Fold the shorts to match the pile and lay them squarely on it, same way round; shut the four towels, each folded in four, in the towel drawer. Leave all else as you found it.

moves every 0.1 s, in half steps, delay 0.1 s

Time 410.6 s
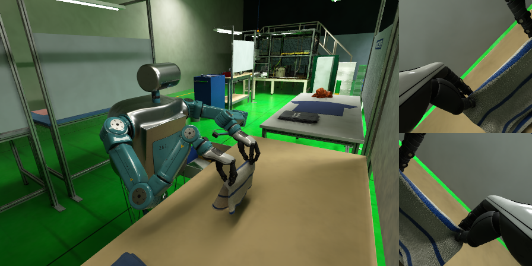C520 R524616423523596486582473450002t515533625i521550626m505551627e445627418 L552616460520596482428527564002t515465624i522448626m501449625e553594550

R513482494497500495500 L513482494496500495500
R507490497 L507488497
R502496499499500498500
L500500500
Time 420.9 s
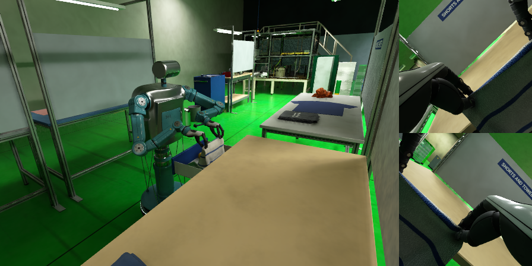C520 R504644566545585474574448458002t515534625i521551626m505552627e401644563 L531644604540586467434552555002t514465624i522448626m501449625e535613696

R509526491490500485500 L510526493487500486500t506460480e492516502
R509524491491500486500 L510522493488500488500e493512499
R509520491491500486500 L512520492490500487500
R512514492494500487500 L512516492492500488500
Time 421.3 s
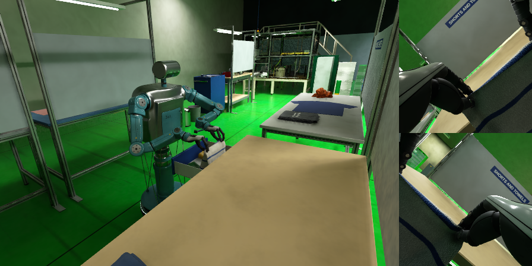C520 R506650564554578469568437461002t515535625i522552626m505552627e396645565 L533650603548578460440562550001t514464624i522448626m501448625e534617697

R512510492495500489500 L510512493493500490500m504514493
R510506493496500491500 L508508494494500492500
R506506495495500494500 L508504494495500494500
hold
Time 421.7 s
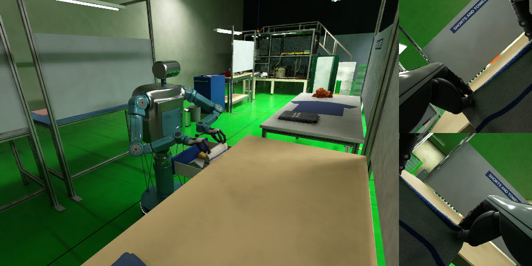C520 R509652562560572466563431464002t515535625i522552626m505552627e394647568 L535652601553572456445569546001t514464624i522448626m502448626e532619696

L502500499m503515492
hold
hold
hold
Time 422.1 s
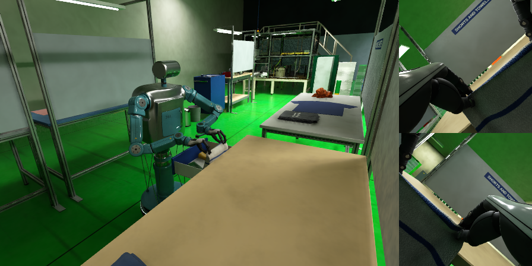C520 R509652562561571465562429465002t515535625i522552626m505552627e394647568 L536652601554571455446571545001t514464624i522448626m504447626e532620696

hold
hold
R499502498500498500500 L500502500
L500504500
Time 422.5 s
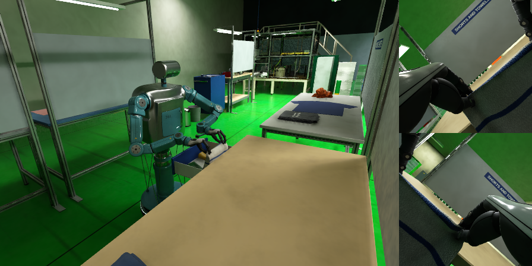C520 R509652562561571465562429465002t515535625i522552626m505552627e394647568 L536652601554571455446571545001t515464624i522448626m504447626e532620696

R499504498500496500500 L500506500
R500506500500494500500 L500508500
R499508498500492500500 L498508501501500502500
R499510498500492500500 L498508501
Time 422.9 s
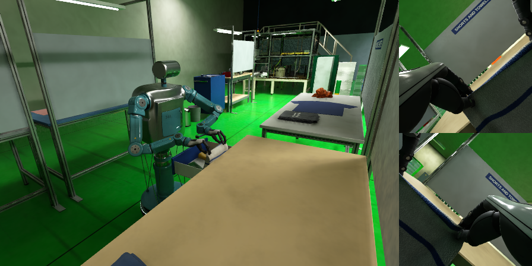C520 R509653562562571467563430467002t515535625i522552626m505552627e393646567 L536654600554571455446571545001t515464624i522448626m504447626e531620696

R497510499501492502500 L498510501
R498510501501490502500 L497512504501500502500
R498510501501490502500 L497512504
R497510499500490500500 L496510502501502502500
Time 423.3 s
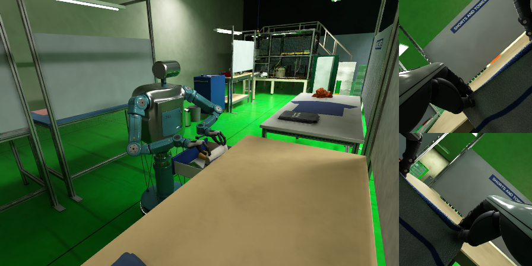C520 R509655562563572471565430471002t516536625i522552626m505552627e391645565 L536656601553572456445569546001t515464624i522448626m504448626e531621696

R497510499500490500500 L496510502501502502500
R497512499501490502500 L497510504501500502500
R498512501501490502500 L495510504504498503500
R496510502501490502500 L495508504
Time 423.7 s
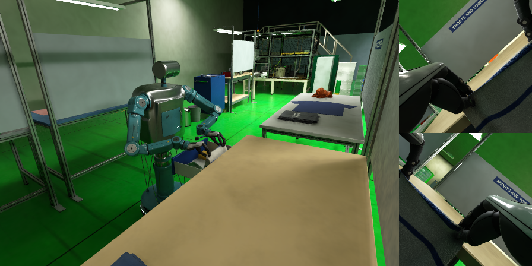C520 R508658562565572476568431475002t516536625i522552626m505552627e390643562 L535658601552573456444568547001t515464624i522448626m504448626e530622697

R496510502501490502500 L495508504502500504500
R496510500501492502500 L494508505e502496499
R496512500502492504500 L494508505504500503500
R495512503502492504500 L494506505
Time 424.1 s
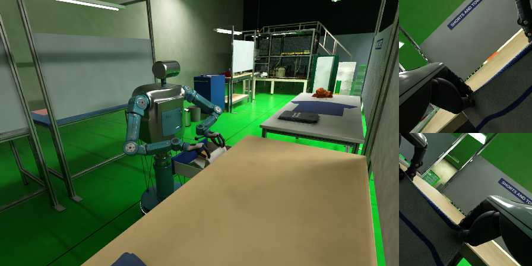C520 R508660563565573481570432479002t516536625i522552626m505552627e388641559 L534660602551575457442566548001t515464624i522448626m504448626e530622697

R493510503500490504500 L494506505504500503500
R490510507500490504500 L492506506
R490510507502492504500 L492506506501500502500
R490512507502492504500 L492506506501500502500
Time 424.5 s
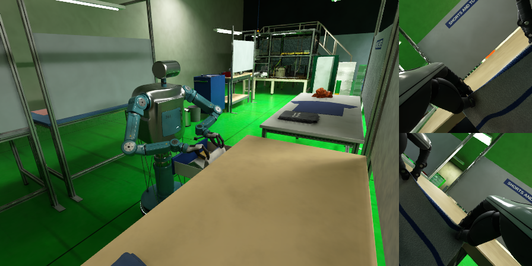C520 R506663564564575486574434484002t516535625i522552626m505551627e387639557 L532661603549577459441564549001t515464624i522448626m504448626e530622697

R490510507500492504500 L492506506502500504500
R490510507500492504500 L494504505
R490508507502492504500 L495502504501500502500
R491508504501494502500 L495502504
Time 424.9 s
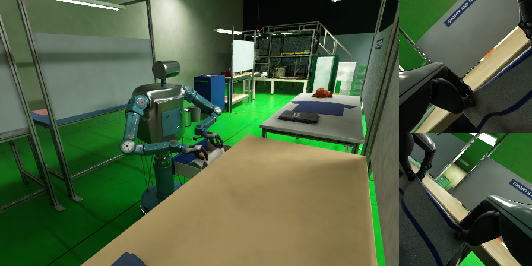C520 R504665565562577490576437488001t516535625i522552626m505551627e385637554 L530663605548578460440563550001t515464625i522448626m504448626e530623697

R493506503501496502500 L495502504503500501500
R495506503501496502500 L495502504
R496502502
hold
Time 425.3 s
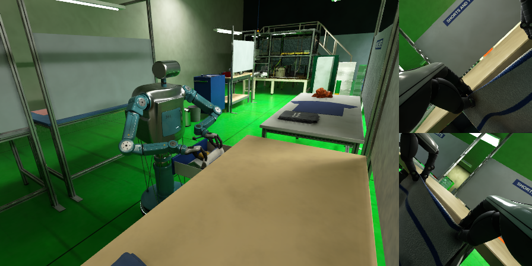C520 R503666566562578493578438490001t516535625i522552626m505551627e384636553 L529663605547579461439562550001t515464625i522448626m504448626e529623698

hold
R500500500
hold
hold
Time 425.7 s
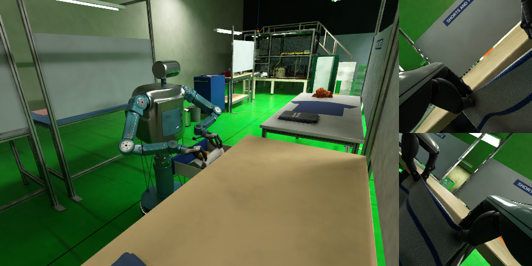C520 R502666567562578493578438490001t516535625i522552626m505551627e384636553 L529663605547579461440562550001t515464625i522448626m505448626e529623698

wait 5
R498500501499502503500 L497500504501500502500
R495500504499504503500 L494502505
R494502505501504502500 L492502506502500504500
R492502506501504502500e499498498 L490502507504500503500
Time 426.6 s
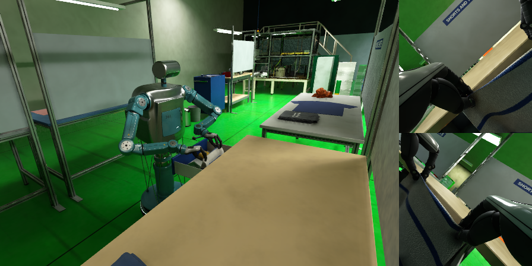C520 R502667567561579492578439489001t516535625i522552626m505551627e384636553 L529663606547579461439561551001t515464625i522448626m505448626e529623698

R492502506500506504500e501498497 L491502509504500503500
R492502506500506504500 L489506510504500505500
R491504509501508506500 L487506510504500505500
R489502510501508506500 L487506510504500505500t506460479
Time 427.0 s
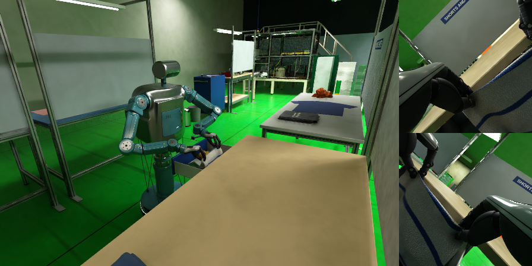C520 R500667568558581490579441486001t516535625i522552626m505551627e384636554 L526664608545581463438558552001t515464625i522448626m505448626e529624698

R489504510501508506500 L488506512505500506500
R489504510500508504500 L486508513505500506500
R489504510500510504500 L484510512505500506500
R486506509501510506500 L484510512505500506500e502498499
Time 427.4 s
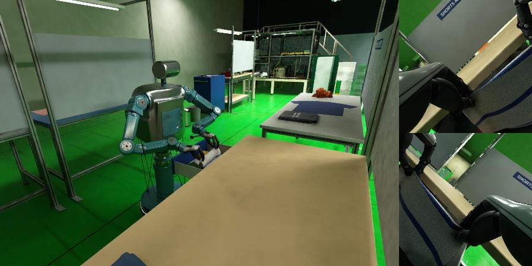C520 R498668570554583487581444481002t516535625i522552626m505551627e383638555 L523666610541584466435554554001t515464625i522448626m505448626e529624700

R487506510502510508500 L485510511506500508500
R489506510503510507500 L485512511506500508500
R489506510503510505500 L486514513505500506500
R489506510503510505500 L488514512505500506500
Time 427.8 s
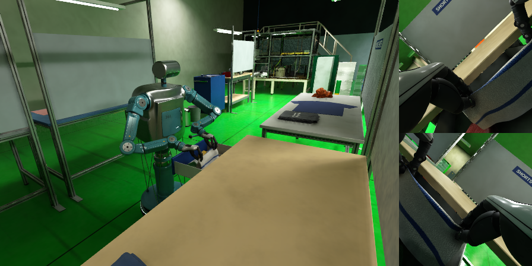C520 R495669572549586484582448474002t516535625i522552626m505551627e383640558 L520668613537588469433548556001t515465625i522448626m505448626e528624700

R489508510502510508500 L487516510505500506500
R490508507502510508500 L487516510505500506500
R488508508503510507500 L485516511508500507500
R489508510503510505500 L487514510508500507500
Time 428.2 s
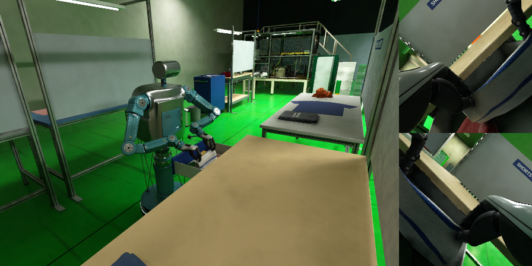C520 R493671574544588482582453467002t516535625i522552626m505551627e384642561 L517672615533590472431543558001t515465625i522448626m505448626e527626701

R489510510501508506500 L487514510505500506500
R489510510502508508500 L486514513505500506500
R487510510503510507500 L486516513505500506500
R487510510503510507500 L487516510505500506500
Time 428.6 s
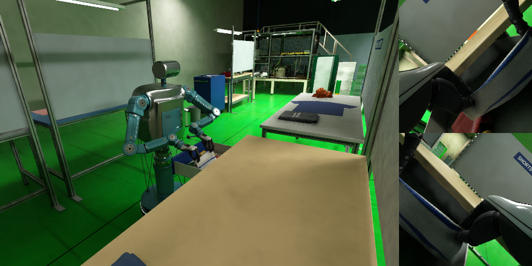C520 R490673576538590481582457461002t516535625i522552626m505551627e384644565 L514675617528593476429537559001t515465625i522449626m505449626e527627701

R487512510503508507500 L487516510505500506500
R485512511504508509500e503504507 L487516510505500506500
R484514512504506509500 L488516512507500506500
R484514512504504509500 L488516512507500506500e502500499
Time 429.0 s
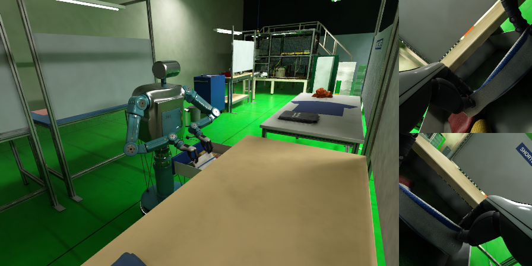C520 R487676579532593482581463455002t515535625i521551626m505551627e385646568 L511678620524595479427532560001t515465625i522449626m505449626e526628702

R482518513505504511500 L487516510505500506500
R482518513505506511500 L487514510505500506500
R483516515506506508500 L487514510505500506500
R482516513506504508500 L487514510505500506500
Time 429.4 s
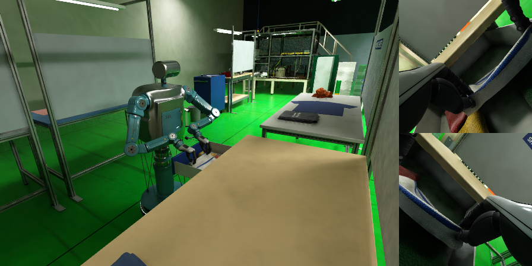C520 R483679582525596484582470451002t515535625i521551626m505551627e384647570 L508682622520597483426526562001t515465625i522449626m505449626e525628702

R484516512504504509500 L489514510505500506500
R485516511504502509500 L491512509505500506500
R485514511504500509500 L491512509504500505500
R486512509503500507500 L490510507504500505500
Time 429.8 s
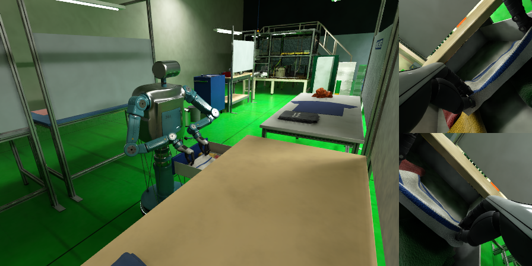C520 R480683585519597487582477447002t515535625i521551626m505551627e384648572 L505684624516598486425521562001t515465625i522449626m505449626e524629703

R488510508504500505500 L492510506
R488510508504500505500 L494508505504500503500
R490508507503500505500 L494506505
R492506506503500505500 L495504504502500504500
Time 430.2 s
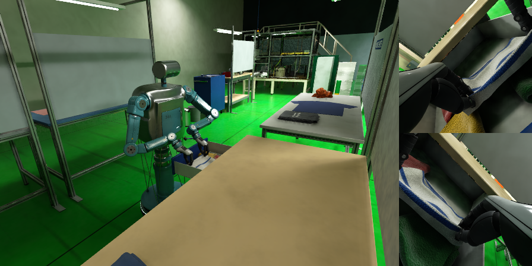C520 R477685586515598490583482447002t515535625i521551626m505551627e382648573 L503687626513598489424517563001t515465625i522449626m505449626e524630703

L497504504
hold
hold
hold
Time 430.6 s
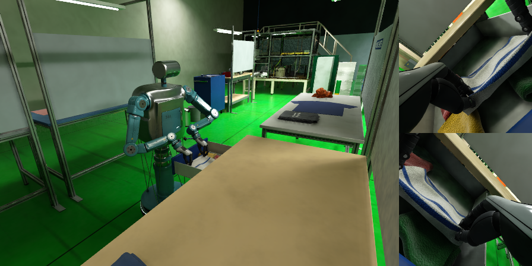C520 R476686587513599491583484447002t515535625i521551626m505551627e382648573 L503687626512599489424516563001t515465625i522449626m505449626e523630703

R500502500
R498504501501502502500 L498504501503500501500
R496508502 L497508504
R496508502502500504500 L497508504504500503500
R495508503502500504500 L497510504504502505500
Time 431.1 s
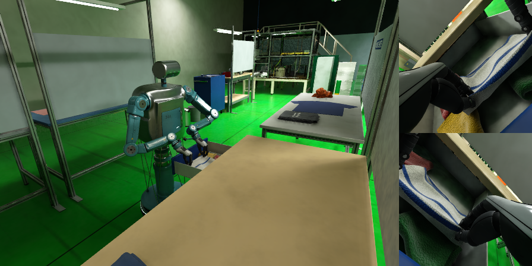C520 R475687588512599492583485446002t515535625i521551626m505551627e382648574 L502688626511599490424515563001t515465625i522449626m505449626e523630703

R496510502502500504500 L497510504e504496494
R495510503504500503500 L497508504504500503500e502496495
R496508502504500503500 L497506504504500503500e500500496
L497506504
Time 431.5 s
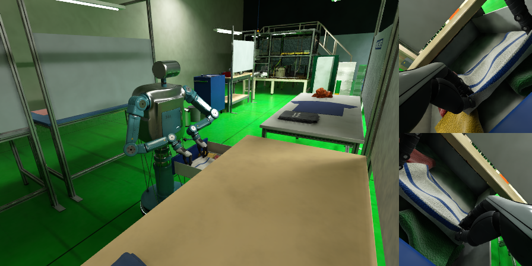C520 R474689588510599494583488446002t515534625i521551626m505551627e382648574 L501690627509599493424511564001t515465625i522449626m505449626e523630703

R500502500
hold
L500500500
hold
Lt505459479
Rt504536482i497477488m500487492 Lt505464483i496524487m500510493
Rt502519492i499495497m499500496 Lt502482493i498508496m500499497
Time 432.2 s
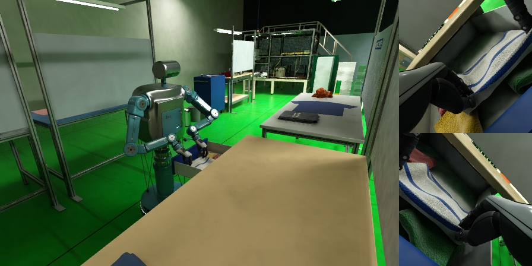C520 R474689589509599494583489446002t515534625i521551626m505551627e382648574 L501691627508599493424511564001t515465625i522449626m505449626e523630703

Rt500499498i500511500m499514500 Lt501502498i499488500m500488499
Rt500492499i500515499m500514499 Lt501508499i499488499m501486500
Rt500490500i500515499m500513499 Lt500510500i499486498m500487500
Rt500491501i499511499m500507499 Lt500509501i499489499m500493501
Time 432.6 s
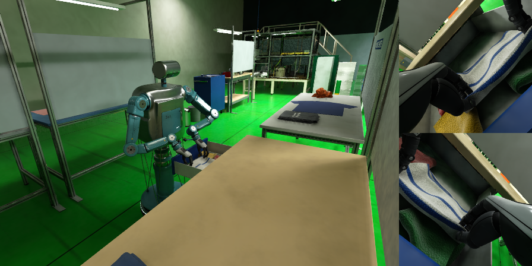C520 R474689588509599494583489446017t515531624i521562625m504564626e382648574 L501691627508599493424511564017t515469624i521438625m504436625e523630703

Rt500497500i500503500m500502500 Lt500503500i500496500m500498500
Li500501501m500501501
Rt500505500i500501501m501500500 Lt500496500i500499500m501500500
Rt501511498i500498499m500498499 Lt501489498i500502499m500502499
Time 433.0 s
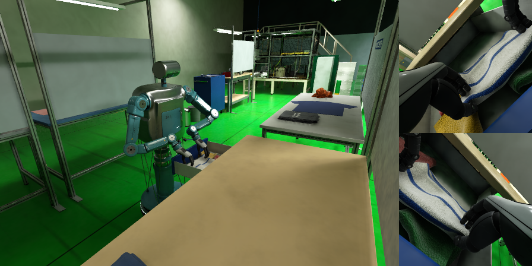C520 R474689588509599494583489446027t515526624i521568625m504568625e382648574 L501691627508599493424511564027t515474624i521432625m504432625e523630703

Rt501518496i499493498m500496499 Lt501483496i500507498m500504498
Rt501518494i500490497m500495498 Lt501483495i500509498m500505498
R500498500t501510497i500494499m500496499 L500498500t501490497i500506499m500503499
R500494500t500502500i500498500m500498500 L500494500t500497500i500502500m500502500
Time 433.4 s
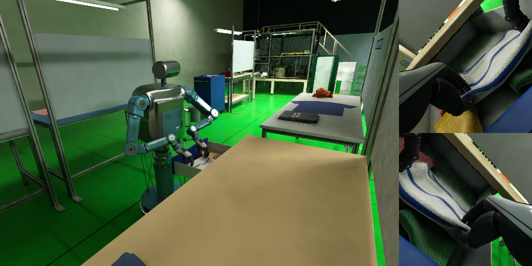C520 R474689588509599494583489446010t516540621i521564624m504565624e382648574 L501691627508599493424511564010t516460621i521436624m504435624e523630703

R500488500t500499501i500500501m500499501 L500486500t499502501i500501500m500501500
R500482500t499498501 L500480500t499503502i501500500m500501501
R500472500t499498501i500501500e509498491 L500474500t499503501
R500464500t499498501e511496490 L500464500t499503501i500499500
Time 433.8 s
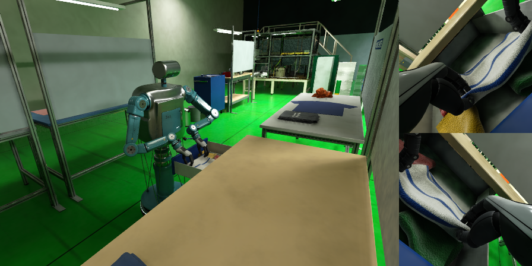C520 R474687588509599494583489446012t516538623i521565625m504565625e382648574 L501688627508599493424511564012t516462622i521435625m504435625e524630703

R500454500 L500454500
R500444500t500498501 L500444500t500502501
R501432493499496503500 L506432499503502501500e522474494
R501422479499492503500i500501501 L519418498501508502500t500501501i500499501e533458500
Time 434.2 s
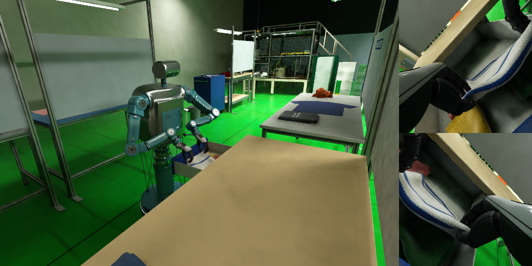C520 R474677589509599494583489446015t515535624i521566624m504564625e385648572 L501679627508599493424511564015t515465623i521434625m504436625e526627703

R499414461501486502500 L535410503500514500500t500501500e540442519
R494412445501482502500 L547408511500516500500t500507500m500497500e540428538
R495416429501482502500t500493500i500499500m500502500 L563412512503520501500
R497424419502482504500t500492500i501500500m500503500 L578418514504522503500
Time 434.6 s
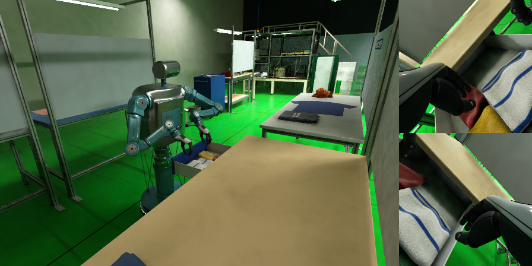C520 R474660581509600495588490454016t515534624i521567625m504564625e389643563 L508661628507599493430510570019t515468624i521433626m504436625e533616706

R502432411502480504500i500501500 L588426513504524503500
R505438403503480505500i500501500 L592434512504524503500
R509446398503482505500 L596446506504522505500
R517456397503484507500 L598458498507520506500
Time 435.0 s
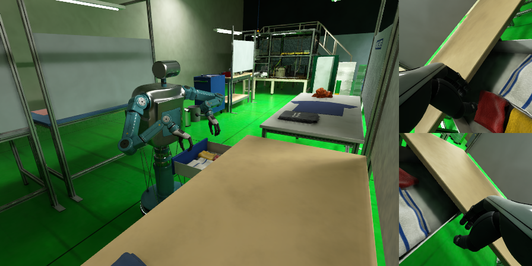C520 R474645562506600497594493467025t515527624i521567625m504567625e387631548 L525645631505600495443507582025t515473624i521433626m504433625e537597722

R518470421503490505500 L574472493504514505500
R509486463 L534488497
hold
L498500501
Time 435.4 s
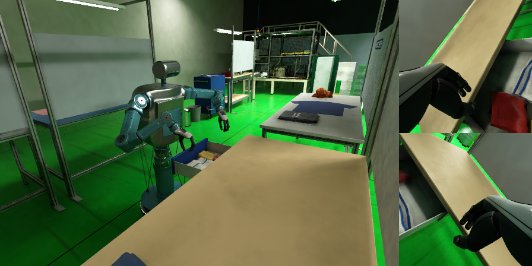C520 R477638547503600499597497474026t515527624i521567625m504567625e388623541 L540638631501600497451503587025t515473624i521433626m504433625e537590726

hold
hold
hold
R500504500
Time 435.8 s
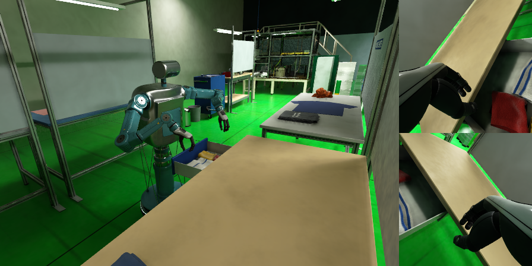C520 R477638547503600499596497474026t515527624i521567625m504567625e388623541 L540638631501600497451503587025t515473624i521433626m504433625e537590726

R500504500
hold
L499500498
hold
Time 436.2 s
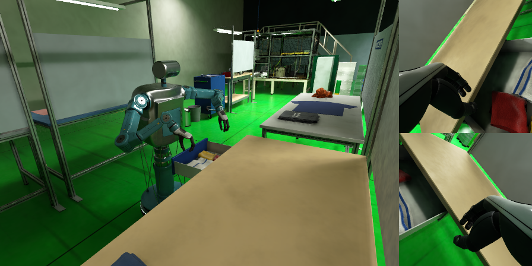C520 R477639547503600499596497474026t515527624i521567625m504567625e388623541 L540638631501600497451503587025t515473624i521433626m504433625e537590726

L500502500t500504500i500497500m500497500
L504504503500496500500t500506500i500495500m500495500
L504508505502490499500t500505500
L504512505503486501500
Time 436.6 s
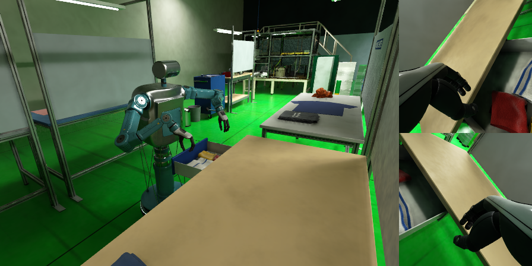C520 R477639547503600499596497474026t515527624i521567625m504567625e388623541 L540639631501600497449503586032t515477624i521429626m504430625e537591726

L504518505501484502500m500499500
L507524506500482500500
L508528507500478500500
L508532507503476501500e502510490
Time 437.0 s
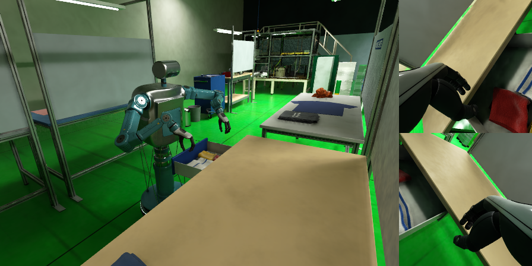C520 R477639547503600499596497474026t515527624i521567625m504567625e388623541 L541643632501600498439502579035t515478624i521428626m504428625e537593725

L511538508503476501500e501512488
L510540506502476499500e501518488
L510544506501476502500
L509546505501476502500
